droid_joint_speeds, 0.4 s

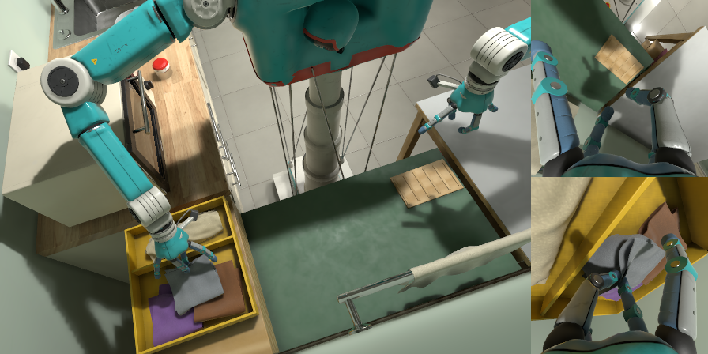R joints 25 82 -59 96 61 -32 35, 429 -520 978, 44 0 -90, 90 0 44, 0, tips 0 -8 125, 75 0 122, 0 3 127, -75 0 122. L joints 39 59 -55 136 63 -95 79, 297 241 1071, 4 1 -100, -100 -2 -4, 28, tips 0 21 123, 96 0 109, 0 -21 123, -93 0 112. Torso joints 666. Base. Camera 676 -258 1773, -48 0 -88, 25 96 -14

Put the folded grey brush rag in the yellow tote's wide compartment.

[-0.04, -0.02, 0.03, 0.03, -0.13, -0.03, 0.18, 1.00, 0.000, 0.000, 0.000, 0.000, 0.000, 0.000, 0.000, 0.000, 0.000, 0.000, 0.000, 0.000, 0.00, 0.00, 0.00, 0.00, 0.00, 0.00, 0.00, 0.78, 0.000, 0.000, 0.000, 0.000, 0.000, 0.000, 0.000, 0.000, 0.000, 0.000, 0.000, 0.000, 0.000, 0.000, 0.000, 0.000]
